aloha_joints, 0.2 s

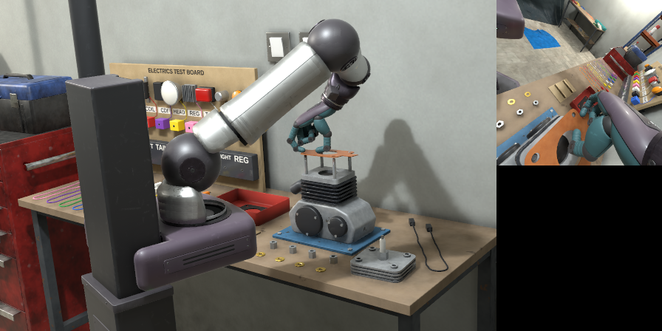R joints 25 55 65 82 -12 74 -94, 488 190 1011, -1 0 -100, -59 81 0, 15, tips 17 25 107, 17 66 108, 6 45 64, -11 43 57, -22 41 51. Torso joints 697. Base. Camera -523 -1169 1451, 50 82 -26, 84 -54 -7
[0.441, 0.963, 1.132, 1.431, -0.210, 1.290, -1.639, 0.16, 0.017, 0.025, 0.107, 0.017, 0.066, 0.108, 0.006, 0.045, 0.064, -0.011, 0.043, 0.057, -0.022, 0.041, 0.051, 0.697, 0.000, 0.000, 0.000]

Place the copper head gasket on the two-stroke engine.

[0.437, 0.975, 1.122, 1.437, -0.218, 1.274, -1.644, 0.00, 0.018, 0.028, 0.104, 0.018, 0.060, 0.105, 0.006, 0.045, 0.064, -0.011, 0.043, 0.056, -0.022, 0.041, 0.051, 0.697, 0.000, 0.000, 0.000]
